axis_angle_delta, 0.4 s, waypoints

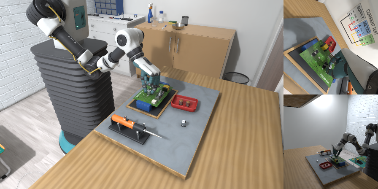R 582 -229 76, 1 -26 -97, 100 5 0, 4, tips 15 33 125, 15 61 125, 7 44 72, -9 41 64, -21 39 57. Base. Camera 788 -792 475, -32 75 -58, 92 38 -1

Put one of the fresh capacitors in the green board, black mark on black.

position: 0.0 -0.1 -0.2; gripper: 0.0; thumb: 0.0 0.2 0.0; index: 0.0 -0.1 0.0; middle: 0.0 0.0 0.0; ring: 0.0 0.0 0.0; little: 0.0 0.0 0.0
base: 0.0 0.0 0.0
